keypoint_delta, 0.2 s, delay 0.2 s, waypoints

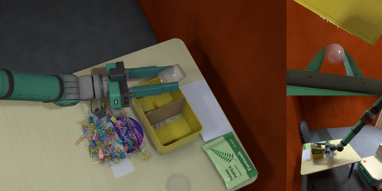R 146 1069 601, 99 -5 14, -11 34 93, 55. Camera 1224, 6 89 46, 100 -7 0

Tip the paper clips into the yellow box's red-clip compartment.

R495496495500492536490514514
